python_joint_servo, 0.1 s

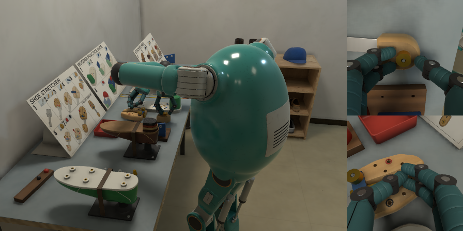R joints 64 13 -32 40 91 -69 12, 572 59 52, -2 80 -60, 100 3 0, 0, tips 0 -5 144, 12 3 146, -12 3 145. L joints 87 30 -85 98 -98 77 -65, 386 -9 57, 0 0 -100, -89 -46 0, 24, tips 0 21 145, 12 -20 146, -12 -20 146. Torso joints 488. Base. Camera -641 1038 834, 60 -64 -48, -73 -68 0
right.servo_j([1.115, 0.229, -0.557, 0.705, 1.596, -1.207, 0.214])
right.gripper.move(0.000)
right.move_thumb(0.000, -0.005, 0.144)
right.move_index(0.012, 0.003, 0.146)
right.move_middle(-0.012, 0.003, 0.145)
left.servo_j([1.517, 0.515, -1.475, 1.716, -1.709, 1.352, -1.142])
left.gripper.move(0.024)
left.move_thumb(0.000, 0.021, 0.145)
left.move_index(0.012, -0.020, 0.146)
left.move_middle(-0.012, -0.020, 0.146)
torso.move(0.488)
base.move(0.000, 0.000, 0.000)

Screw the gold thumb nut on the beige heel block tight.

right.servo_j([1.115, 0.228, -0.558, 0.700, 1.594, -1.207, 0.212])
right.move_thumb(0.000, -0.004, 0.144)
right.move_index(0.012, 0.002, 0.146)
right.move_middle(-0.012, 0.003, 0.146)
left.servo_j([1.518, 0.516, -1.475, 1.716, -1.709, 1.352, -1.142])
left.gripper.move(0.029)
left.move_thumb(0.000, 0.023, 0.145)
left.move_index(0.012, -0.023, 0.146)
left.move_middle(-0.012, -0.023, 0.146)
